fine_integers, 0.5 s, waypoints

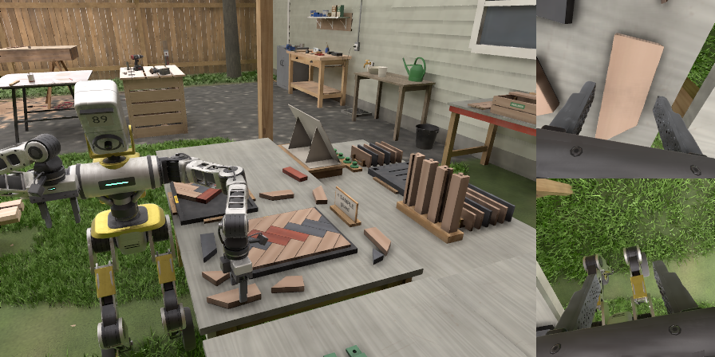R 382 -130 238, -1 0 -100, 0 -100 0, 59. L 589 299 39, 0 0 -100, 100 6 0, 65. Base. Camera 1391 103 749, -86 31 -41, 34 94 -1
38154,-13039,23760,-31375,-36,97,5946,58906,29916,3941,21569,22841,3,6529,0,0,0

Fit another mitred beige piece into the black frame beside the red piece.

38116,-13068,23725,-31376,-36,99,5946,58894,29978,2758,21570,22862,5,854,-60,-3,0
